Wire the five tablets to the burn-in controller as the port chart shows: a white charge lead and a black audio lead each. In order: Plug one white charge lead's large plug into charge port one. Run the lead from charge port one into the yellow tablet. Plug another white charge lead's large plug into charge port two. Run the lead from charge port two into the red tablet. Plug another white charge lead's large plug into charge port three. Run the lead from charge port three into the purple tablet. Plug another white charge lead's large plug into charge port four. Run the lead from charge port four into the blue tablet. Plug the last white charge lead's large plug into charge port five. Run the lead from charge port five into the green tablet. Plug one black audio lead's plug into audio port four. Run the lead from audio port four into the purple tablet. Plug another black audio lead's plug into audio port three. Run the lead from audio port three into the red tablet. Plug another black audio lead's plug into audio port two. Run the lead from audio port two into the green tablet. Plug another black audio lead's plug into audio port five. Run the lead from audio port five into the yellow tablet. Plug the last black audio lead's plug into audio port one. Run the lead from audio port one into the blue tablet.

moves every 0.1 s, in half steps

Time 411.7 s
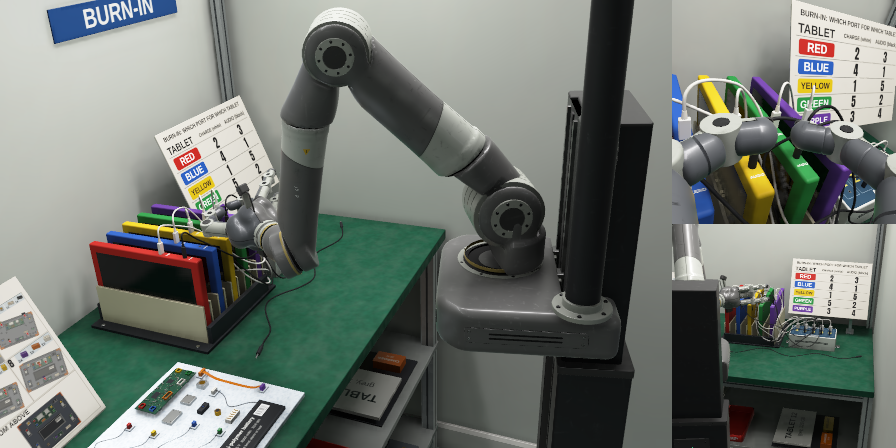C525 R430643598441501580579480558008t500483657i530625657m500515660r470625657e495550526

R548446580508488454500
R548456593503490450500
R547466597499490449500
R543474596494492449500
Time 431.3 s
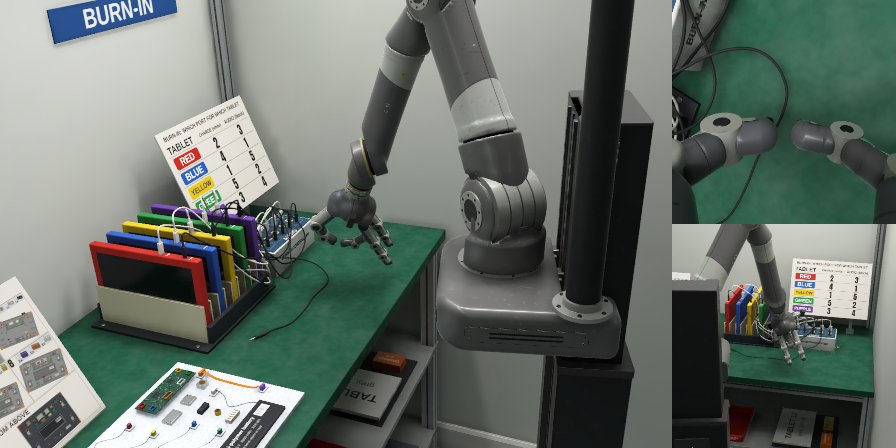C525 R488686630471590533595530500008t500483658i530625657m500515660r470624658e540538572

R490502480488510492500
R492502480487510493500
R494502481487512493500e444504459
R488504475487514493500e439506455
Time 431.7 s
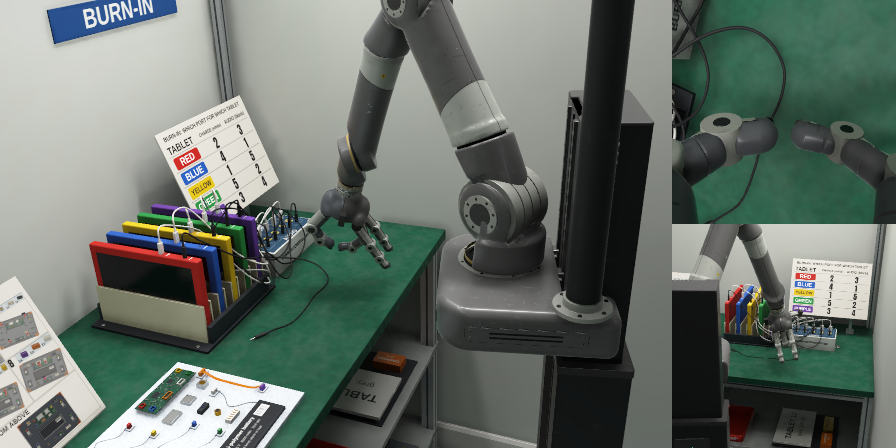C525 R486687626478594526596525488008t500483658i530625657m500515660r470624658e528538563

R480504467486514493500e440510454
R478504465486516493500e445512457
R480504466487518493500
R478504465487518493500
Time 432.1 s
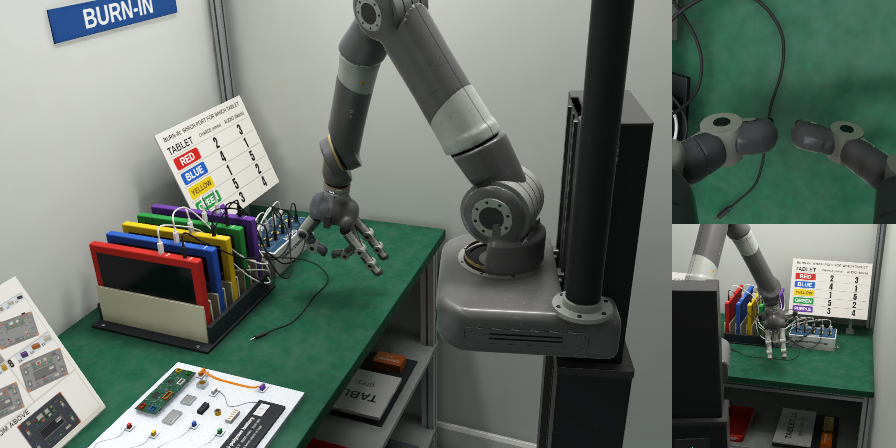C525 R482688618486597518595519474008t500483658i530625657m500515660r470624658e517539554

R464506451484522492500
R449510433482528490500
R434510422482532490500
R421510411484534492500
